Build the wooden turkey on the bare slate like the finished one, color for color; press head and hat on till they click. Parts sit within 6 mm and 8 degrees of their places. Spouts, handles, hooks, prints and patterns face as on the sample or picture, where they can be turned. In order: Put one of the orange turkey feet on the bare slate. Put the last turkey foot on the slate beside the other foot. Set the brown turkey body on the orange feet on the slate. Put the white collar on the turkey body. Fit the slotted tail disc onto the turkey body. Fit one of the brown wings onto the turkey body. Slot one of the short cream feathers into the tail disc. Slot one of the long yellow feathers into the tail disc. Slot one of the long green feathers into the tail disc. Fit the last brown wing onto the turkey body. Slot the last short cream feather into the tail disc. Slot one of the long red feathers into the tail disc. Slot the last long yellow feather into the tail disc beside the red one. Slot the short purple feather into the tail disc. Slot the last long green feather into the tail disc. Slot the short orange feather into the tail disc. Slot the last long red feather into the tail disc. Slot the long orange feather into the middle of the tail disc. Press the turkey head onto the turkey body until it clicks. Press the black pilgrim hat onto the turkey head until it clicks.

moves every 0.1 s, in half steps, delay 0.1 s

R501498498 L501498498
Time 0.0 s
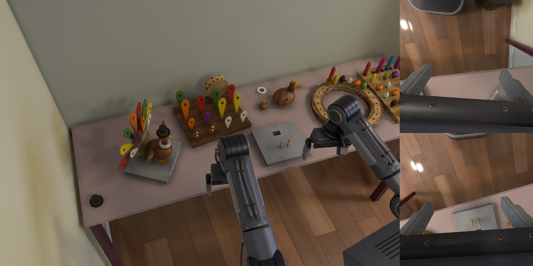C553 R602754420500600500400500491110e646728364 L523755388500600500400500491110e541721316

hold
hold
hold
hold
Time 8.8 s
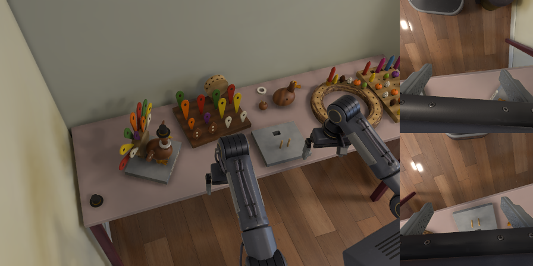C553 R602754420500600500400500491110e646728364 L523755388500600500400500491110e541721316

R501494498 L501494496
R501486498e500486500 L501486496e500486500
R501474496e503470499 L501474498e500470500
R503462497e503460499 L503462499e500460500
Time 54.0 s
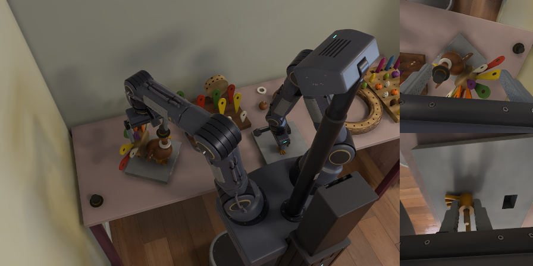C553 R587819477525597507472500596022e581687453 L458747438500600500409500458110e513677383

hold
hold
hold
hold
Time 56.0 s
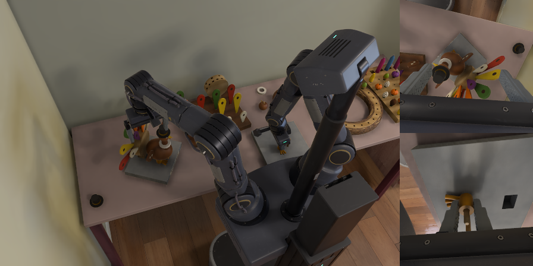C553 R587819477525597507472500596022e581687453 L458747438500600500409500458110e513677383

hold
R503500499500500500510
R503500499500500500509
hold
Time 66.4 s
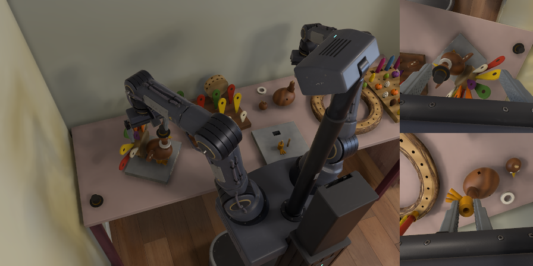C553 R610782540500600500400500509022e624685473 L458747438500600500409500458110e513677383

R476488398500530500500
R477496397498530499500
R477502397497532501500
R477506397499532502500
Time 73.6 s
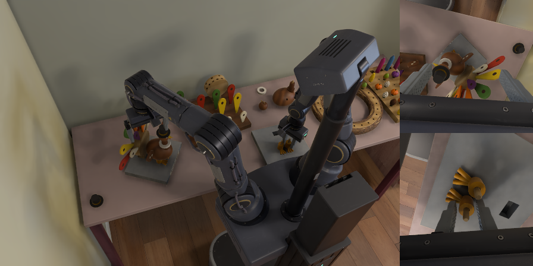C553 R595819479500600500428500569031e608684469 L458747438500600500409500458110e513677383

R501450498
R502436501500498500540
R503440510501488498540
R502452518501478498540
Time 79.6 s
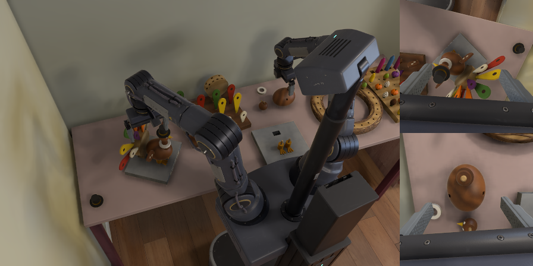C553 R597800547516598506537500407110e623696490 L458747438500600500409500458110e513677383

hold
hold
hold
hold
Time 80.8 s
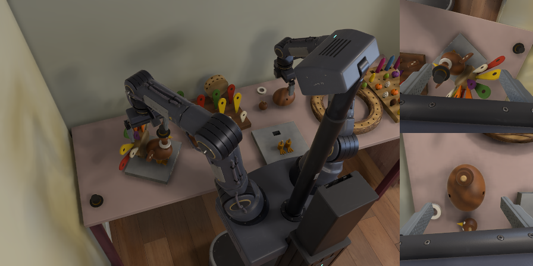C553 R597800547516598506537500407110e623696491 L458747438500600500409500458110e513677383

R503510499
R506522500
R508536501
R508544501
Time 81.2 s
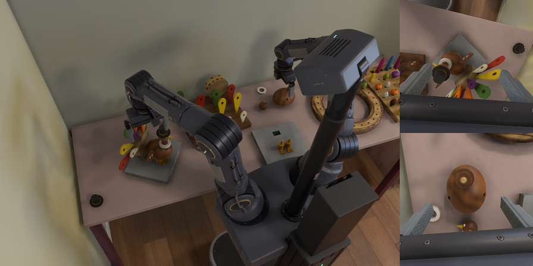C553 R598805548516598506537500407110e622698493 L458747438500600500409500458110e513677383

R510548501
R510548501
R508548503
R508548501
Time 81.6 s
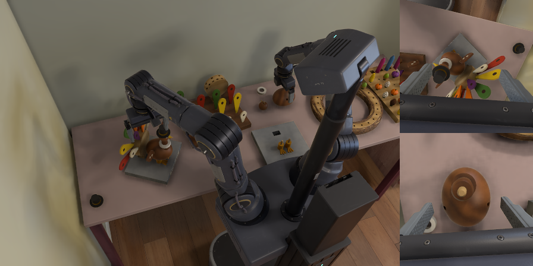C553 R600816548516598506537500407110e620703497 L458747438500600500409500458110e513677383

R508538501
R506524500
R502512501
hold
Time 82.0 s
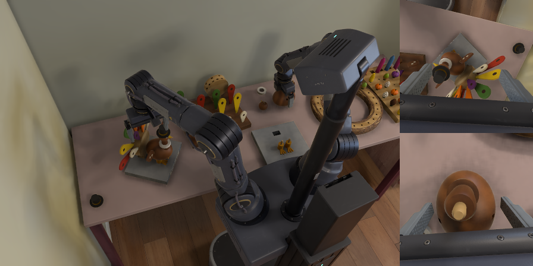C553 R601822549516598506537500407110e619707500 L458747438500600500409500458110e513677383

R501498498
R501498498500500500460
R501498498500500500460
R501498498500500500460
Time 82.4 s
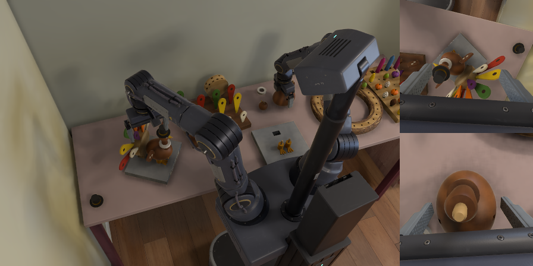C553 R601822549516598506537500407110e619707500 L458747438500600500409500458110e513677383

hold
R501498498502500501460
R503498499502500501460
R503498499500500500490
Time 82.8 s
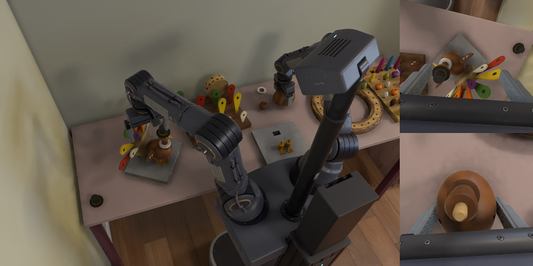C553 R601822549516598507537500407088e619706500 L458747438500600500409500458110e513677383

R501488498500500500490
R501476498500500500490
R498464493500504500500
R497456484500508500500
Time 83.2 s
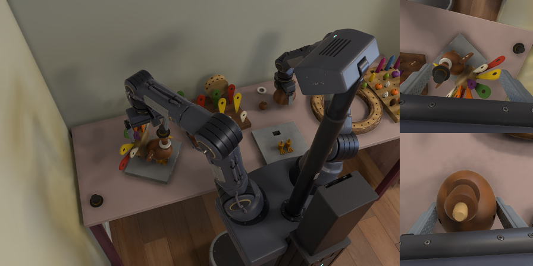C553 R601818548516598506536500407088e620704498 L458747438500600500409500458110e513677383

R497460471499518502500
R497468459501526503500
R496474450501532503500
R493478447499536502500
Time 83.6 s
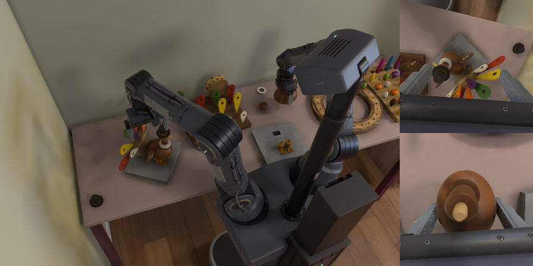C553 R600811540516599504518501402088e621697492 L458747438500600500409500458110e513677383

R494480445499536502500
R494482445499536502500
R492482444499536504500
R494482445499536502500
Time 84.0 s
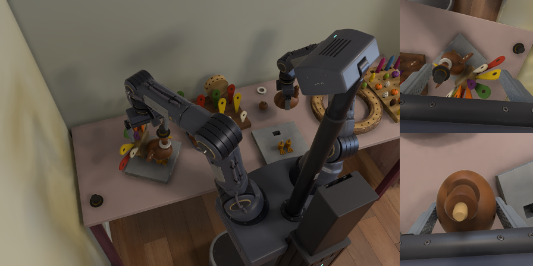C553 R598808528514599499490501401088e622692485 L458747438500600500409500458110e513677383

R496482446499536502500
R495480443499536502500
R494480445499534502500
R494482445499536502500
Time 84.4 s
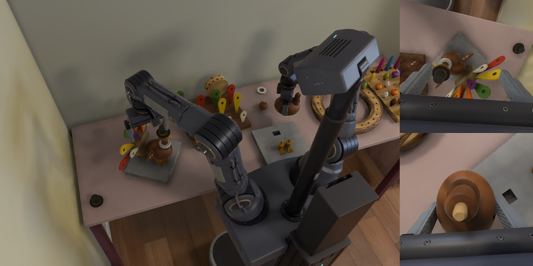C553 R597804516512599496463500407088e623687478 L458747438500600500409500458110e513677383

R494482445498536499500
R494482445498536499500
R495482447498536499500
R494482445498536499500
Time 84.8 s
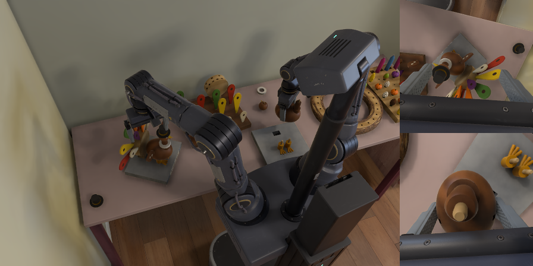C553 R595800505510599492439500421088e625684471 L458747438500600500409500458110e513677383

R494482445498534499500
R494482445498536499500
R495482447498536499500
R494482445497536497500
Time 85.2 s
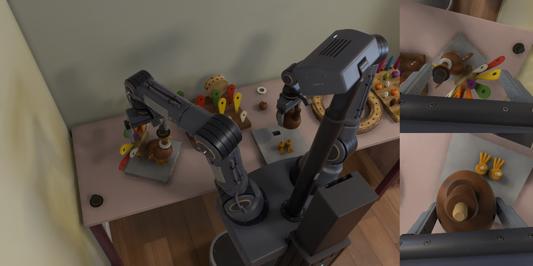C553 R593797493508599488419499441088e628681464 L458747438500600500409500458110e513677383

R494484445497534497500
R493486447498534499500
R495492454498532499500
R497500461498526499500
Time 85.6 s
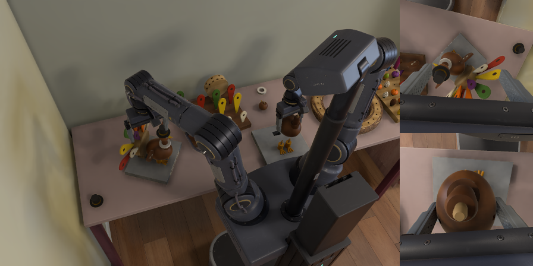C553 R592794481506599485407500464088e632680459 L458747438500600500409500458110e513677383

R498512474498518499500
R499524485500510500500
R501528492
R501522496
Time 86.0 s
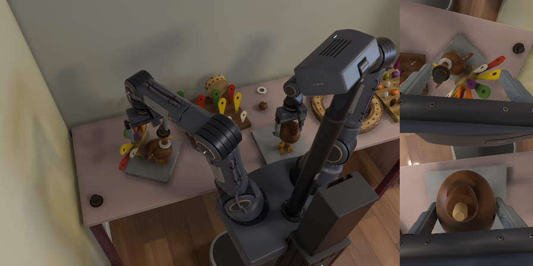C553 R591799477505599484404500472088e629680461 L458747438500600500409500458110e513677383

R501510498
hold
R503498499
hold
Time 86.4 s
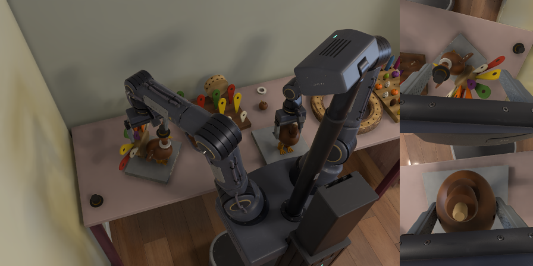C553 R591801477505599484404500472088e628680462 L458747438500600500409500458110e513677383

hold
hold
hold
hold
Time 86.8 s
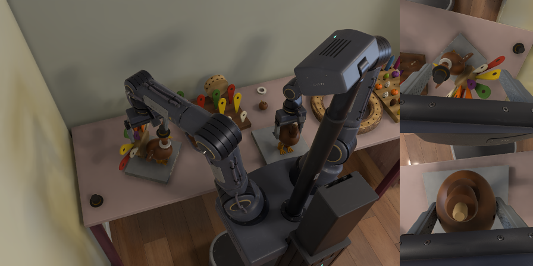C553 R591801477505599484404500472088e628680462 L458747438500600500409500458110e513677383

hold
hold
hold
hold
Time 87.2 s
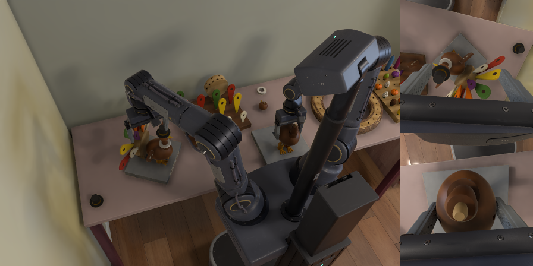C553 R591801477505599484404500472088e628680462 L458747438500600500409500458110e513677383

hold
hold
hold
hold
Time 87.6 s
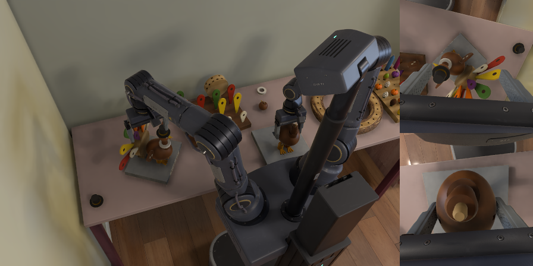C553 R591801477505599484404500472088e628680462 L458747438500600500409500458110e513677383

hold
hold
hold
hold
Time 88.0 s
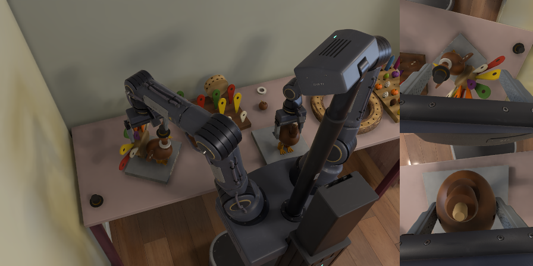C553 R591801477505599484404500472088e628680462 L458747438500600500409500458110e513677383

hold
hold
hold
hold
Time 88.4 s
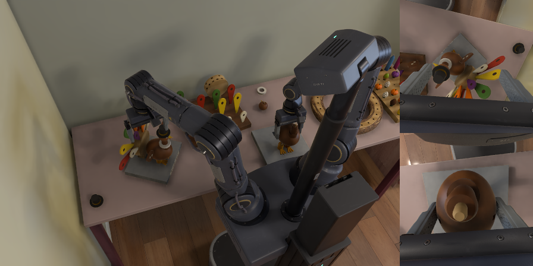C553 R591801477505599484404500472088e628680462 L458747438500600500409500458110e513677383

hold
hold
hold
R501500498
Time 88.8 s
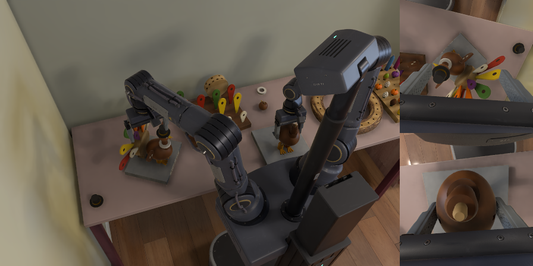C553 R591801477505599484404500472088e628680462 L458747438500600500409500458110e513677383

R500504500497500501500
R502508501
R502508501
R501508498
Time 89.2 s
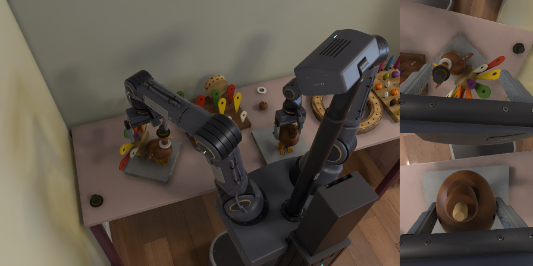C553 R591803478505598483404500472088e626681464 L458747438500600500409500458110e513677383

R501508498
R501508498
R503510499
R503516499
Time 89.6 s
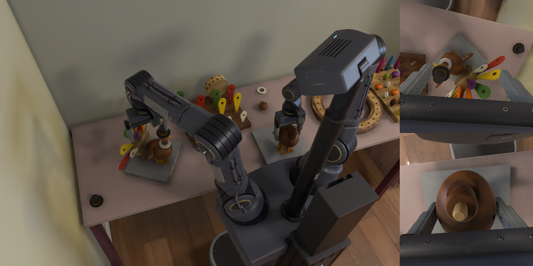C553 R591804478505598483404500472088e625681465 L458747438500600500409500458110e513677383

R501518498
R501516498
R501516498
R501516498
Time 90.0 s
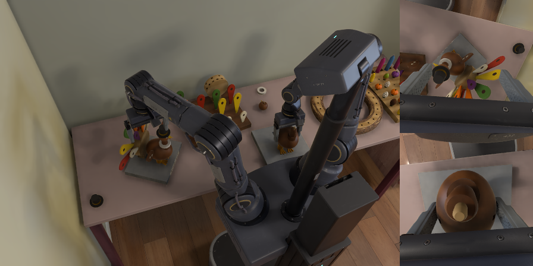C553 R591807478505598483404500472088e622682467 L458747438500600500409500458110e513677383

R501518498
R501518498
R501516498
R501516498
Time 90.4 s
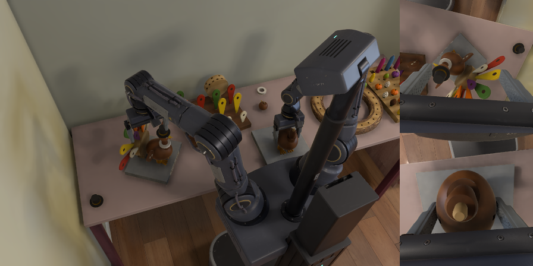C553 R591809478505598483404500472088e621682469 L458747438500600500409500458110e513677383

R501520498
R500498500
hold
hold
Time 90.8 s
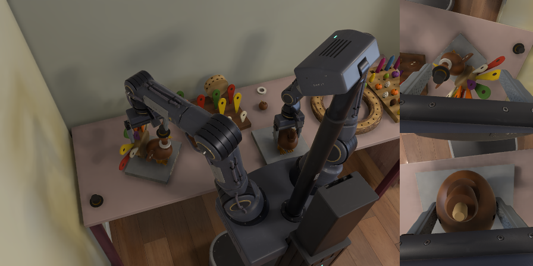C553 R591809478505598482404500472088e621683468 L458747438500600500409500458110e513678383

hold
hold
hold
hold
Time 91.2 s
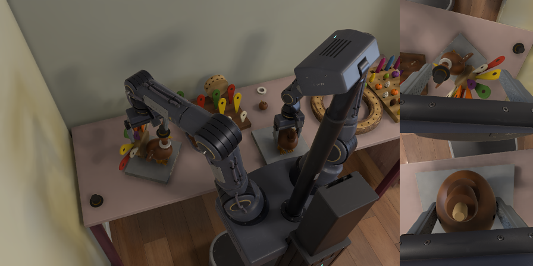C553 R591809478505598482404500472088e621682469 L458747438500600500409500458110e513678383

hold
hold
hold
hold
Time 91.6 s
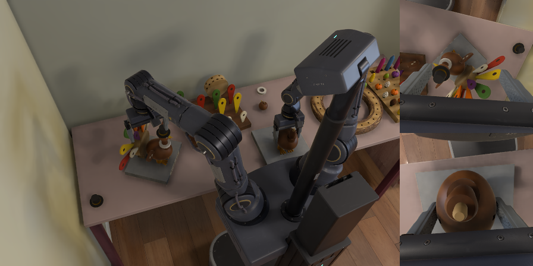C553 R591809478505598482404500472088e621682469 L458747438500600500409500458110e513677383

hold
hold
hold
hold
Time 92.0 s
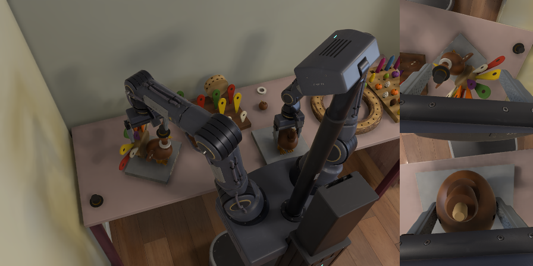C553 R591809478505598482404500472088e621682469 L458747438500600500409500458110e513677383

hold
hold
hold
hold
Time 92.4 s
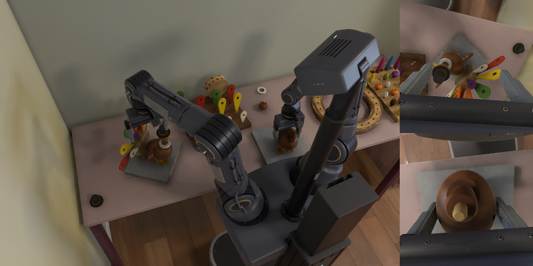C553 R591809478505598482404500472088e621682469 L458747438500600500409500458110e513677383

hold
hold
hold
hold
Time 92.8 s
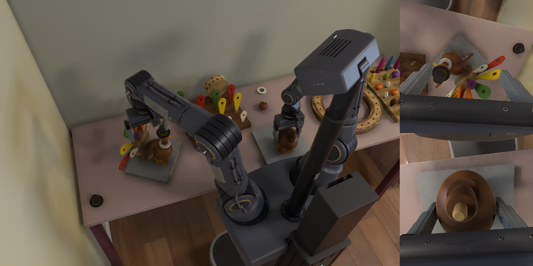C553 R591809478505598482404500472088e621682469 L458747438500600500409500458110e513677383

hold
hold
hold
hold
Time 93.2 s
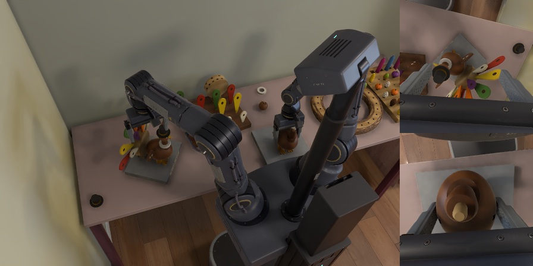C553 R591809478505598482404500472088e621682469 L458747438500600500409500458110e513677383

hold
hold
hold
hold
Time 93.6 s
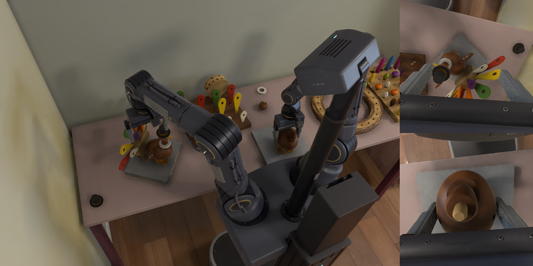C553 R591809478505598482404500472088e621682469 L458747438500600500409500458110e513677383

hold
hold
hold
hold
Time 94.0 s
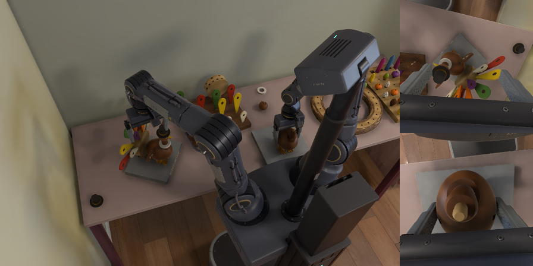C553 R591809478505598482404500472088e621682469 L458747438500600500409500458110e513677383

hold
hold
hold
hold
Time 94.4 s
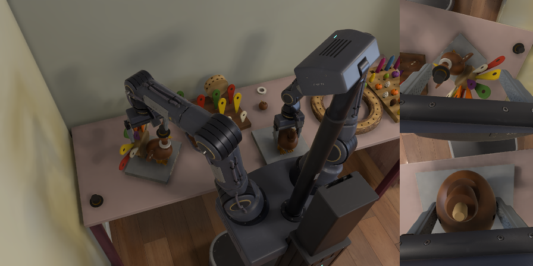C553 R591809478505598482404500472088e621682469 L458747438500600500409500458110e513677383

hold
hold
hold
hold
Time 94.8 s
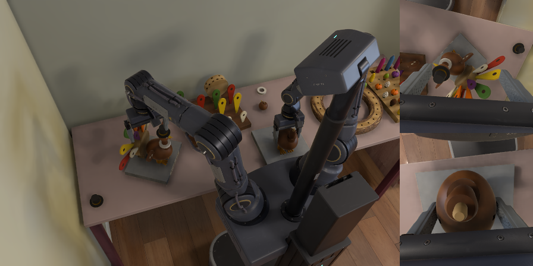C553 R591809478505598482404500472088e621682469 L458747438500600500409500458110e513677383

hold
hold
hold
R501500498502500501514
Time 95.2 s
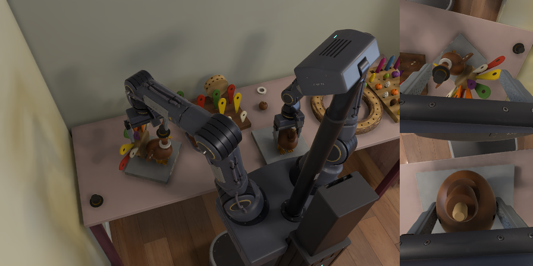C553 R591809478505598482404500472088e621682469 L458747438500600500409500458110e513677383

hold
hold
hold
hold
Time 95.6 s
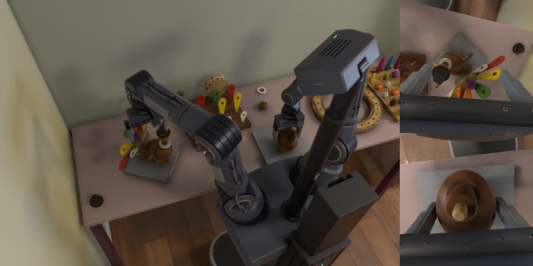C553 R591809478505598483404500472102e621682468 L458747438500600500409500458110e513677383

hold
R503498499
R502492501
R501480503
